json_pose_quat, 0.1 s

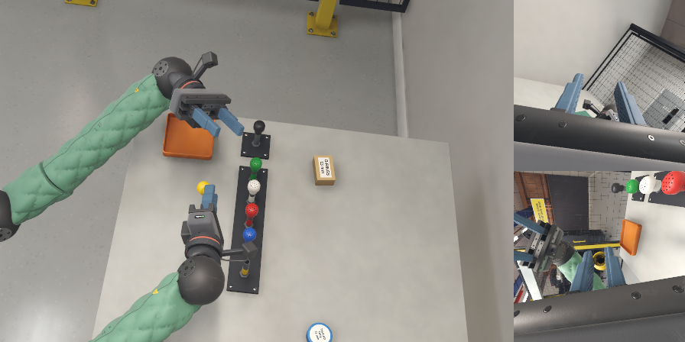R 928 310 199, 13 96 -23, 23 -26 -94, 17. L 954 381 330, 49 -82 29, -83 -34 44, 46. Camera 858 -326 1350, 12 51 -85, 99 -7 10
{"right": {"position": [0.928, 0.310, 0.199], "rotation": [0.606, -0.784, -0.049, -0.122], "gripper": 0.017}, "left": {"position": [0.954, 0.381, 0.330], "rotation": [0.551, 0.571, -0.166, 0.585], "gripper": 0.046}}

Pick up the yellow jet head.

{"right": {"position": [0.934, 0.295, 0.218], "rotation": [0.647, -0.755, 0.026, -0.100], "gripper": 0.000}, "left": {"position": [0.954, 0.380, 0.330]}}
